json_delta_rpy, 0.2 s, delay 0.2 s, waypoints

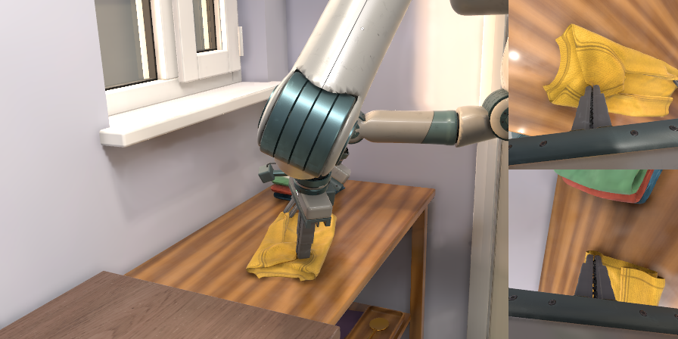R 538 78 804, 49 30 -82, -70 -42 -58, 3. L 343 248 810, 31 -18 -93, 79 -50 36, 2. Base. Camera -388 1034 1285, 71 -65 -27, -68 -73 -5

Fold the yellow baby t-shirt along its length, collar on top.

{"right": {"position": {"x": -0.8, "y": -0.9, "z": 0.1}, "rotation": {"roll": -0.2, "pitch": 0.6, "yaw": 0.4}}, "left": {"position": {"x": 0.7, "y": 1.6, "z": 0.2}, "rotation": {"roll": -0.1, "pitch": 0.1, "yaw": -0.8}, "grip": 0.00}, "base": {"forward": -0.3, "left": -0.2, "turn_left": -0.1}}
